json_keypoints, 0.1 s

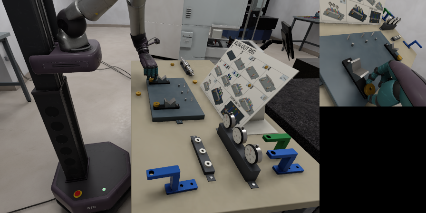R 401 -16 915, 1 0 -100, 35 -94 1, 8, tips 6 29 125, 26 60 126, 6 45 75, -9 41 67, -20 39 60. Base. Camera 236 -910 1331, 20 81 -55, 98 -21 4
{"arm": {"points": [399.9, -15.6, 1034.8, 396.3, -3.0, 914.7, 406.0, -29.2, 915.0], "thumb": [5.7, 29.2, 125.0], "index": [25.6, 59.6, 125.8], "middle": [6.4, 44.7, 75.3], "ring": [-9.4, 40.7, 67.0], "little": [-20.4, 39.2, 60.5]}, "base": [0.0, 0.0, 0.000]}

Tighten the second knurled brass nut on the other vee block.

{"arm": {"points": [400.2, -15.3, 1034.5, 398.0, -6.4, 914.5, 404.9, -25.1, 914.6], "thumb": [19.8, 46.2, 119.0], "index": [19.6, 44.6, 118.8], "middle": [6.4, 44.7, 75.2], "little": [-20.2, 39.2, 60.7]}, "base": [0.0, 0.1, 0.000]}
